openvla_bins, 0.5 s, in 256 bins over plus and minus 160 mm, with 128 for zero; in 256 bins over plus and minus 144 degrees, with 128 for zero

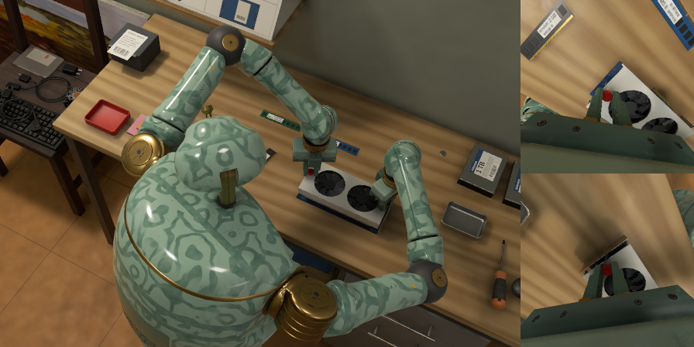R 328 79 1574, -3 55 84, -79 50 -35, 17. L 137 -7 1627, -3 57 82, 100 2 2, 17. Base. Camera 1419, 2 -56 -83

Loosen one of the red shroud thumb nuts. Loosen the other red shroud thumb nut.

127 128 129 128 127 128 30 130 129 127 128 128 127 30 128 128 128
